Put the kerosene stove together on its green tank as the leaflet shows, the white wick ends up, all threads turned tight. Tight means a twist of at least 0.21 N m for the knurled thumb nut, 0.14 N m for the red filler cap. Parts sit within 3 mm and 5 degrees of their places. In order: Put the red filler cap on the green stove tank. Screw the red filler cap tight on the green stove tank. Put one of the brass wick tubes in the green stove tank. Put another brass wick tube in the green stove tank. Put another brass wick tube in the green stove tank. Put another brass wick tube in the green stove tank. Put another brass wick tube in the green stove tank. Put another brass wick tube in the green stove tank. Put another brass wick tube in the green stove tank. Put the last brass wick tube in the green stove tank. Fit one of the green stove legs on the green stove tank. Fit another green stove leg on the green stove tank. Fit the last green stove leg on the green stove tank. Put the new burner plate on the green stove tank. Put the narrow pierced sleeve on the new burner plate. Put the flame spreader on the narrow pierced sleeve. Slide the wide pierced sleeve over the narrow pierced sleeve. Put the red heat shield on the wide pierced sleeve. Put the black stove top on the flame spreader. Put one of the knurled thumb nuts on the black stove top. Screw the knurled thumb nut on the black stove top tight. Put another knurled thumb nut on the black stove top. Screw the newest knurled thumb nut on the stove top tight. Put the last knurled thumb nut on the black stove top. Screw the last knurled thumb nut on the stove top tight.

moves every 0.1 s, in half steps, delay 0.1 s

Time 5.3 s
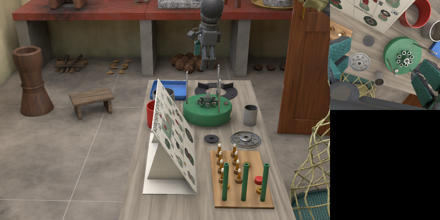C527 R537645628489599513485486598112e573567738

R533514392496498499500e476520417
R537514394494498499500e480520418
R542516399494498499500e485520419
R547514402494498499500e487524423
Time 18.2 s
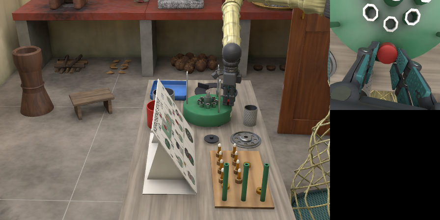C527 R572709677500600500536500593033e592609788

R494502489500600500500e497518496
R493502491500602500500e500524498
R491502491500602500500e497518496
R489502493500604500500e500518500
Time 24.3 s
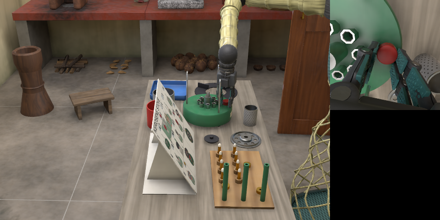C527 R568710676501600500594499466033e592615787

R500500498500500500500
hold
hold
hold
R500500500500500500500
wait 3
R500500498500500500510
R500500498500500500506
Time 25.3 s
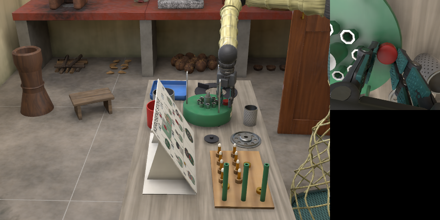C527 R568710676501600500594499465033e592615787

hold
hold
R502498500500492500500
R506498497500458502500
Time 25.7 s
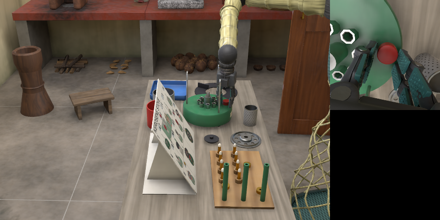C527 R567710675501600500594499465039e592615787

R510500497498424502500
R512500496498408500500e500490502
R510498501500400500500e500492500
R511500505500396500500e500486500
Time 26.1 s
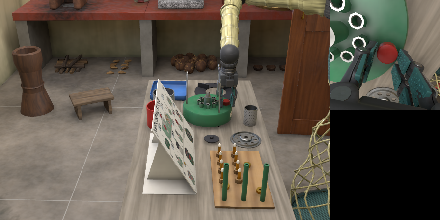C527 R569710675500600500599500513039e591613787

R509500505500398498500e500484502
R509498505500400498500e500486500
R507500507500398500500e502490502
R505498509500400500500e503484506
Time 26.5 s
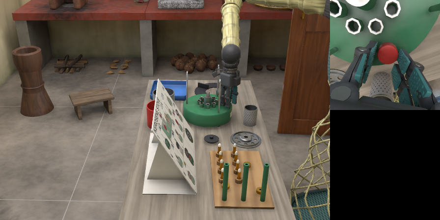C527 R571710676500600500560500580039e591610787

R504498512500400500500e505484505
R499500510500400500500e505488505
R497500510500400500500e502484502
R497500510500402500500e502484502
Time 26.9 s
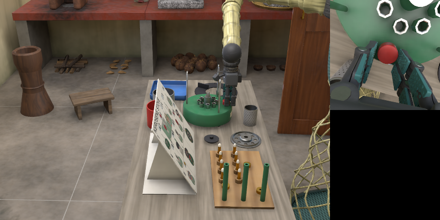C527 R572710679500600500488500599039e592607788

R495498509500404500500e503484504
R493498507500404500500e500486498
R491498505500404500500e500490498
R495500505500430500500
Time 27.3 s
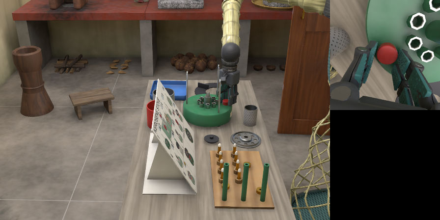C527 R570710681500600500418500558039e593603789

R498500502500468500500
hold
hold
R500500498502502500461
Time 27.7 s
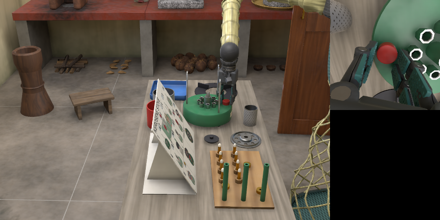C527 R570710681500600500407500537039e593603789

hold
R502498500500500500500
R500498500
R502498500500508500500
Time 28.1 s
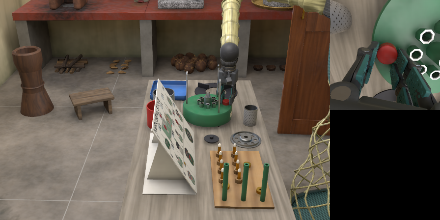C527 R570710681500600500407500538033e593603788

R504500497500544500500
R507500495500580500500e503514504
R509500493500594500500e503516504
R507500491500596500500e497512496
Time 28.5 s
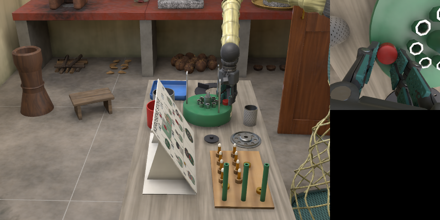C527 R571710681500600500424500565033e593604789

R507500489500598500500e497516496
R504500487502600500500e495516497
R502500488502600500500e495518497
R500500486500602500500e495514495
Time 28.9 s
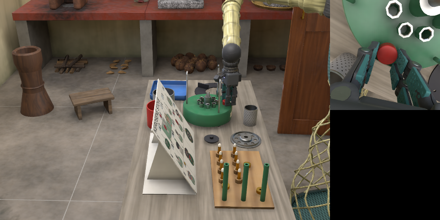C527 R572710679500600500488500599033e592607788

R498500486500602500500
R496500488500600500500e497516494
R494500489500600500500e497518494
R493500491500602500500e497518492
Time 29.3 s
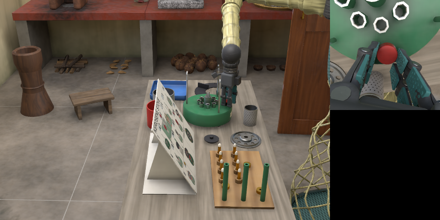C527 R571710677500600500561500580033e592610787

R491500491500604500500e497516494
R489500493502604500500e497516496
R489500495500604500500e502516502
R490500497500598500500e502512502
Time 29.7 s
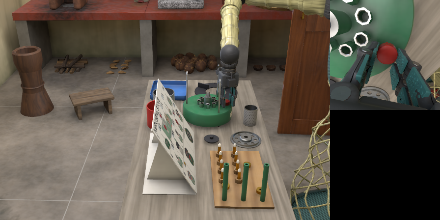C527 R569710675500600500599500513033e591614787

R493500497500560500500e500506500
R497500496500520502500
hold
hold
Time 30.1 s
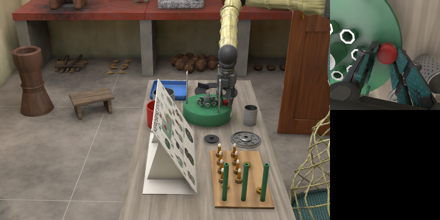C527 R568710676500600500594500466033e592615787

R500500498500500500500
hold
hold
hold
R500500500500500500500
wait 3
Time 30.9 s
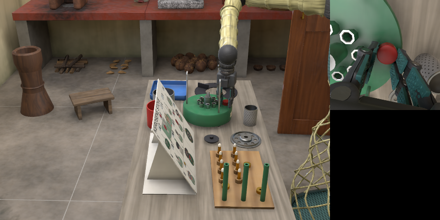C527 R568711676501600500594499465033e592615787

R500500498500500500510
R500500498500500500506
hold
hold
hold
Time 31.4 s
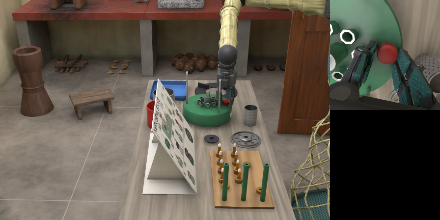C527 R567711675501600500594499465039e592615787

R504498499500472500500
R508498497498434500500
R510498497498412500500e497488496
R512498498500402500500e497492496
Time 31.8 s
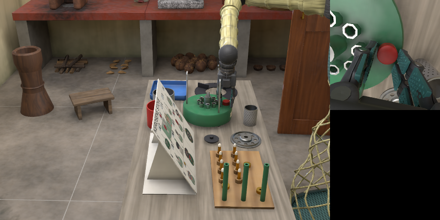C527 R568711675501600500599499488039e591614787

R512500502500398500500e500488502
R511500505500396500500e500484502
R507498507500398500500e503488504
R507500507500400500500
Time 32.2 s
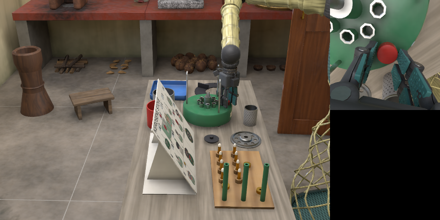C527 R571710676500600500580500561039e591611787

R505500507500400498500
R503498510500400498500e503484504
R501498510500398500500e505490509
R502500512500400500500
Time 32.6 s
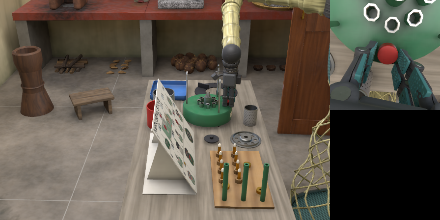C527 R572710678500600500515500599039e592608788

R497500510500402500500
R493500509500402500500e502488502
R493500507500404500500e502490502
R493498507500404500500e500486498
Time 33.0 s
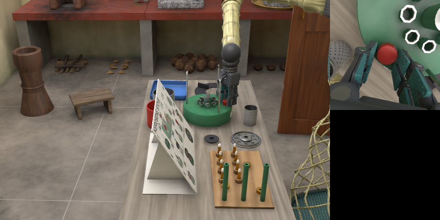C527 R571711680500600500443500582039e593605788

R495498505500416500500e500486500
R496498501500454500500
hold
R500500500
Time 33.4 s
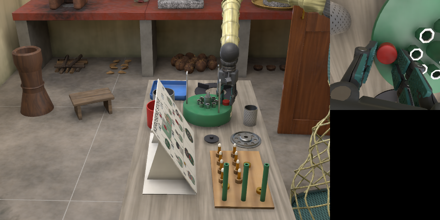C527 R570710681500600500408500538039e593603788

hold
R502500500
hold
R502500500
hold
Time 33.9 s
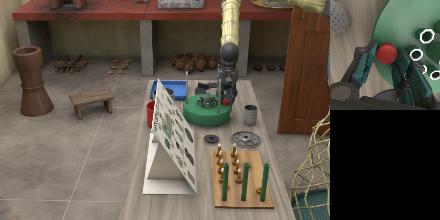C527 R570710681500600500407500538039e593603788

R502500500
hold
hold
R500500500500500500461
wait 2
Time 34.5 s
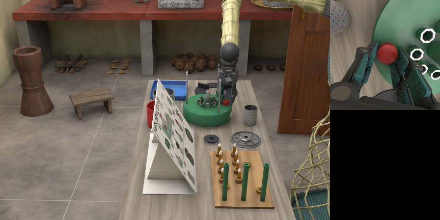C527 R570711681500600500407500538033e593603789

hold
hold
R504500497500528500500
R507500495500568500500
R509500493500592500500e500514500
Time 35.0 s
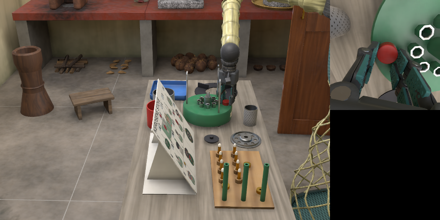C527 R570711681500600500415500552033e593603789

R507500491500598500500e500520500
R507500489500600500500e497518496
R504500487500600500500e498518498
R502500488500600500500e495516497
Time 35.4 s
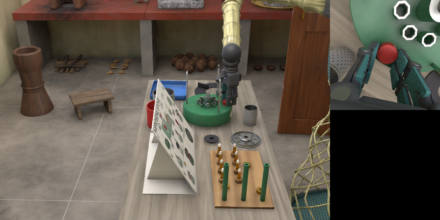C527 R572711679500600500473500596033e593606789

R500500488500600500500e497514496
R498500488500600500500e495512493
R496500488500600500500e495514493
R495500491500600500500e497518494
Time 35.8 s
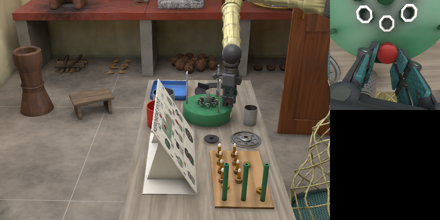C527 R572711677500600500547500588033e592609788

R493500491500602500500e497518494
R491500493502604500500e497518496
R491500495502604500500
R490500497500604500500
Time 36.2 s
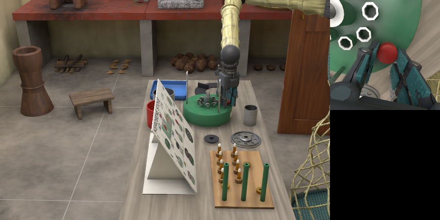C527 R570711675500600500596500529033e591613787

R490500499500604500500e502512502
R494500501500574500500e505516503
R498500500500530500500
hold
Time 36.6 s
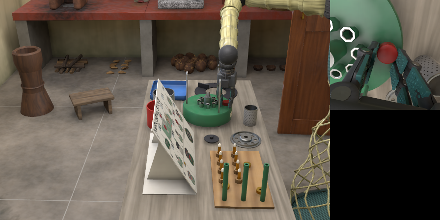C527 R568711675500600500595500468033e592616787

hold
R502500500500500500510
R502500500500500500508
hold
hold
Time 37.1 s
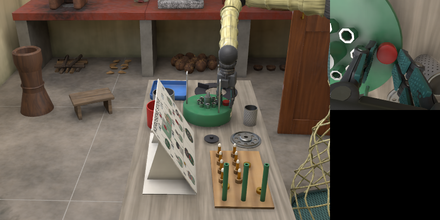C527 R568711675500600500595500468041e592616787

R500494498
R500478498
R502458498
R502428498
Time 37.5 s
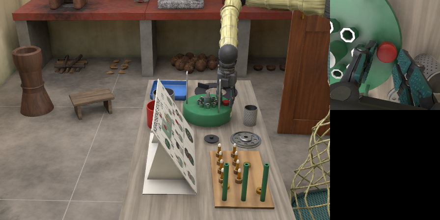C527 R568709675500600500595500468041e592615787

R503406493500502500500
R506396485e503456504
R513398476e495460493
R520406459502504498500e480462475
